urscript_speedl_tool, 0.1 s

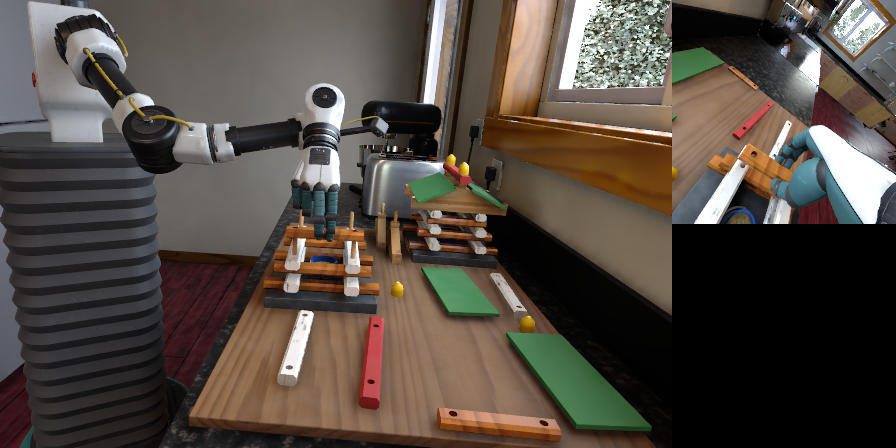R -4 219 711, 2 100 -2, -3 -2 -100, 18, tips 15 29 125, 24 62 126, 6 63 125, -10 43 56, -21 39 54. Base. Camera 366, 2 28 96, 100 -6 0

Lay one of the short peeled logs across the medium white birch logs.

speedl(in_tool([-0.003, -0.004, 0.093, 0.00, 0.00, 0.00]), a=5)
rq_move(245)
set_thumb([0.000, 0.000, 0.000])
set_index([0.000, 0.000, 0.000])
set_middle([0.000, 0.000, 0.000])
set_ring([0.000, 0.000, 0.000])
set_little([0.000, 0.000, 0.000])
set_base([0.000, 0.000, 0.00])
